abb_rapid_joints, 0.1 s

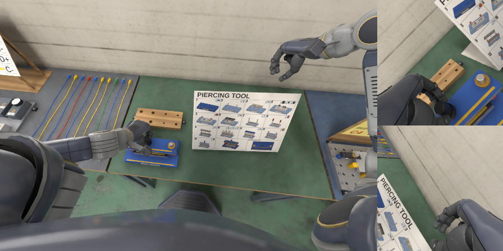R joints 51 66 -52 100 66 -91 2, 513 -219 394, 0 0 -100, 87 50 0, 17, tips 15 31 125, 23 63 125, 6 63 125, -10 40 66, -21 39 60. L joints 87 72 -139 128 6 -48 70, 328 214 159, -1 0 -100, -98 18 1, 19, tips 15 -29 125, 25 -62 126, 6 -63 126, -11 -43 56, -22 -42 51. Torso joints 783. Base. Head 8 62. Camera 97 9 765, 46 7 -88, 14 -99 0
T_ROB_R: MoveAbsJ [51.2,66.1,-52.4,100.3,65.9,-91.4,2.5], vmax, fine, tool0;
T_ROB_R: g_MoveTo 17.0;
T_ROB_R: Set_thumb [15.1,31.0,124.6];
T_ROB_R: Set_index [23.5,62.9,125.5];
T_ROB_R: Set_middle [6.4,63.1,124.9];
T_ROB_R: Set_ring [-9.8,40.4,65.9];
T_ROB_R: Set_little [-21.2,38.9,59.6];
T_ROB_L: MoveAbsJ [86.5,72.4,-138.6,128.1,5.6,-48.1,69.7], vmax, fine, tool0;
T_ROB_L: g_MoveTo 18.9;
T_ROB_L: Set_thumb [14.8,-28.7,125.0];
T_ROB_L: Set_index [24.5,-62.4,126.2];
T_ROB_L: Set_middle [6.1,-62.9,125.6];
T_ROB_L: Set_ring [-10.5,-43.1,56.2];
T_ROB_L: Set_little [-22.0,-41.9,50.8];
Set_torso [782.5];
Set_base [0.0,0.0,0.0];
Set_head [8.0,61.9];

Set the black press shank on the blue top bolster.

T_ROB_R: MoveAbsJ [51.2,66.1,-52.4,100.2,65.9,-91.4,2.4], vmax, fine, tool0;
T_ROB_R: g_MoveTo 17.1;
T_ROB_R: Set_thumb [15.2,31.1,124.8];
T_ROB_R: Set_index [23.6,62.3,125.6];
T_ROB_R: Set_middle [6.4,63.3,125.0];
T_ROB_R: Set_ring [-10.2,40.4,65.8];
T_ROB_R: Set_little [-21.0,38.8,60.0];
T_ROB_L: MoveAbsJ [89.6,63.1,-139.0,129.3,0.0,-62.2,75.3], vmax, fine, tool0;
T_ROB_L: g_MoveTo 23.5;
T_ROB_L: Set_thumb [15.8,-25.7,125.0];
T_ROB_L: Set_index [24.5,-65.4,126.2];
T_ROB_L: Set_middle [6.1,-65.9,125.6];
T_ROB_L: Set_ring [-10.3,-43.0,56.0];
T_ROB_L: Set_little [-21.6,-41.9,50.7];
